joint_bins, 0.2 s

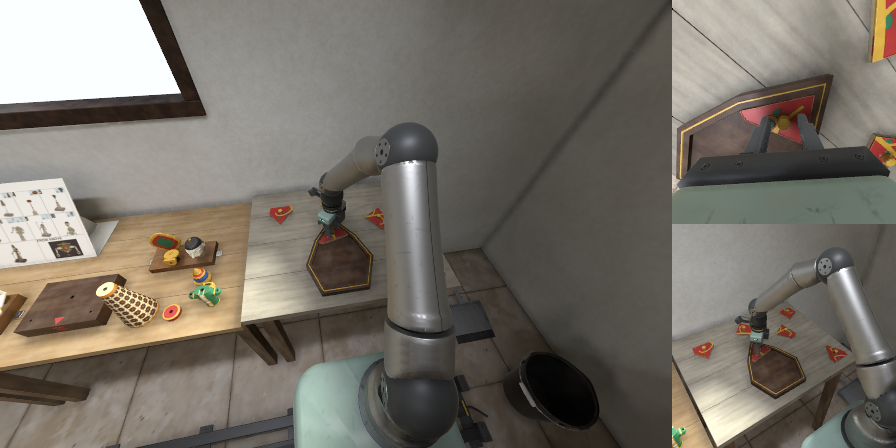R joints 10 46 21 97 -23 41 -23, 585 53 43, 0 0 -100, 73 -69 0, 38. Torso joints 504. Camera 10 137 733, 65 -11 -75, -17 -99 0

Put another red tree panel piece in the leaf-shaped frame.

129 122 130 126 132 136 128 89 128
